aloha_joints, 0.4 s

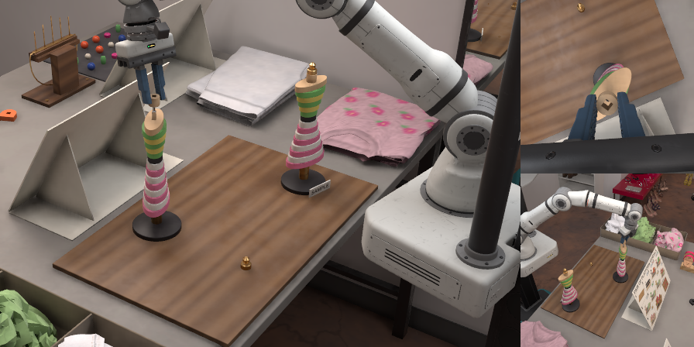R joints -31 47 55 9 89 38, 591 364 339, -25 3 -97, 13 99 0, 23. Torso joints 600. Camera -638 1394 1144, 57 -63 -52, -73 -69 4
[-0.547, 0.818, 0.964, 0.157, 1.561, 0.657, 0.21, 0.600]

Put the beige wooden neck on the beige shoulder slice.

[-0.546, 0.828, 1.000, 0.157, 1.517, 0.650, 0.00, 0.600]
